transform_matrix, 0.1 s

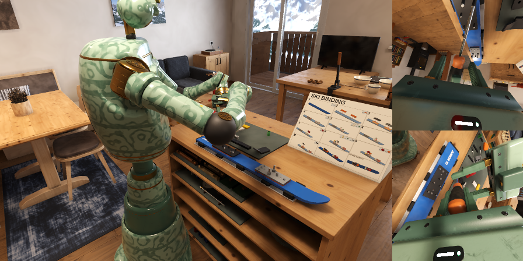R 418 -18 221, 0 66 -75, 14 75 65, 29. L 418 12 202, -1 -71 -71, 100 0 -1, 54. Base. Camera 141 -987 653, 11 89 -44, 99 -15 -4
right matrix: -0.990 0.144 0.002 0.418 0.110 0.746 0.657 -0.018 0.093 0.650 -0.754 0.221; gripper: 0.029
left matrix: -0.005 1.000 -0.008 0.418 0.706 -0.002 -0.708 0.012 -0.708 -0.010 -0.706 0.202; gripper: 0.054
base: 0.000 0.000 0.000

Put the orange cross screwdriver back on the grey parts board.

right matrix: -0.990 0.143 0.002 0.419 0.109 0.745 0.658 -0.018 0.093 0.651 -0.753 0.222; gripper: 0.021
left matrix: -0.007 1.000 -0.006 0.418 0.707 0.001 -0.707 0.007 -0.707 -0.009 -0.707 0.198
